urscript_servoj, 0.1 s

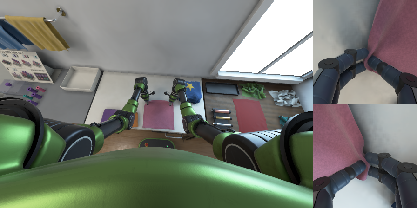R joints -9 19 63 21 -114 32, 514 -116 809, 5 3 -100, 93 -36 3, 0, tips 0 -7 142, 12 8 145, -12 8 145. L joints -9 20 62 21 -114 31, 515 113 807, 4 -3 -100, -94 -33 -3, 0, tips 0 12 145, 12 -3 147, -12 -3 146. Torso joints 718. Base. Head 3 66. Camera 95 3 1700, 40 2 -91, 5 -100 0
servoj([-0.1506, 0.3316, 1.1083, 0.3709, -1.9947, 0.5550]) # right
rq_move(255) # right
set_thumb([0.000, -0.007, 0.142]) # right
set_index([0.012, 0.008, 0.145]) # right
set_middle([-0.012, 0.008, 0.145]) # right
servoj([-0.1581, 0.3440, 1.0833, 0.3603, -1.9927, 0.5331]) # left
rq_move(255) # left
set_thumb([0.000, 0.012, 0.145]) # left
set_index([0.012, -0.003, 0.147]) # left
set_middle([-0.012, -0.003, 0.146]) # left
set_torso([0.718])
set_base([0.000, 0.000, 0.0000])
set_head([0.0489, 1.1506])

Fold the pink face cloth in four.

servoj([-0.1566, 0.2447, 1.2750, 0.3594, -1.9862, 0.5501]) # right
set_thumb([0.000, 0.008, 0.133]) # right
set_index([0.012, -0.006, 0.138]) # right
set_middle([-0.012, -0.006, 0.138]) # right
servoj([-0.1636, 0.2553, 1.2532, 0.3481, -1.9847, 0.5272]) # left
set_thumb([0.000, -0.013, 0.132]) # left
set_index([0.012, 0.017, 0.136]) # left
set_middle([-0.012, 0.016, 0.136]) # left
